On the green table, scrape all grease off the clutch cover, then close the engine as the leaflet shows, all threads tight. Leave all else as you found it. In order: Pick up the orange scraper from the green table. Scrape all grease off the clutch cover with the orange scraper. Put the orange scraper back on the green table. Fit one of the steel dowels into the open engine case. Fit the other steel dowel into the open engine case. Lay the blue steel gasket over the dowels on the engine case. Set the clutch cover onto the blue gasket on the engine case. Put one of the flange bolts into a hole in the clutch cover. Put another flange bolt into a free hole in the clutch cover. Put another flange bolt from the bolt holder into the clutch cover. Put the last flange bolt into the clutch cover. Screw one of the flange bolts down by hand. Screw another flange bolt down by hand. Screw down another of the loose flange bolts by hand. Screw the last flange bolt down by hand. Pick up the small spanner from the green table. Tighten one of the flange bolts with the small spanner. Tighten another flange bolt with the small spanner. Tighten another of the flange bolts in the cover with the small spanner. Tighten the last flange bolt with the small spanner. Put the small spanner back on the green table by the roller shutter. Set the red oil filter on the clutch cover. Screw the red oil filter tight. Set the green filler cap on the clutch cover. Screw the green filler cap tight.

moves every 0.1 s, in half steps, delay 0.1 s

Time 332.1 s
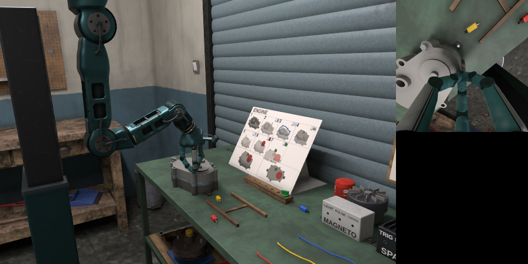C514 R491603530501600500424500435000t500492653i507504654m495503650e421561488

R500494502500412500500i489494494m508495497
R500498500500388500500t500509496i488493493m509495496
R502498500500382500500t500510495i487492492m510494494
R504500500502380500500t500511494i486492491m511494493
R504502500502386502500t500512494i485491491m512493493
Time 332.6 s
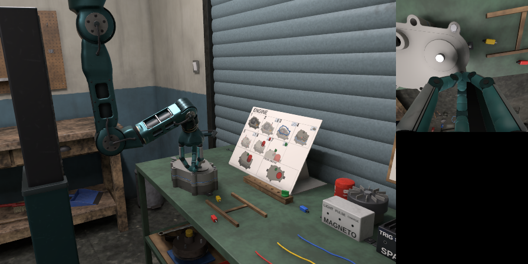C514 R491602530500600499491499400000t500492653i507504654m495503652e429562492

R502512502500424502500t500513493i484491489m513492492
R500522500498476500500t500511494i485492491m511493493
R498518498498540500500t500504497i494496496m503498498
R498518498498592502500t500507496i491495494m506497497
R498518500500616502500i490494494
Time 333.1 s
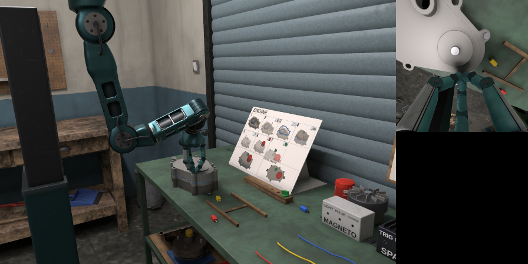C514 R491603530501600500534500406000t500492653i507504654m495503650e436561494

R498516500500620500500
R498516500500618500500
R498516502500612500500
R498506502500580500500
R500494502
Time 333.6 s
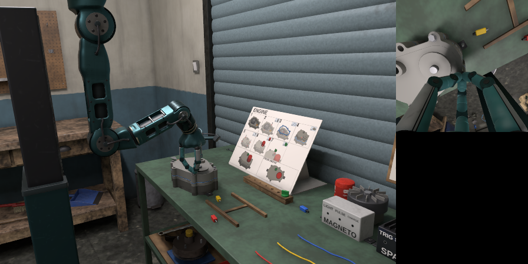C514 R491604530500600500435500424000t500492653i507504653m496503650e422561489

R500490502498476500500
R500492502500424498500t500508496m507496497
R500496500500394500500t500509496i488493493m509495496
R500498498500382500500t500510495i487493492m510494495
R504500500502380500500t500511495i486492492m511494494
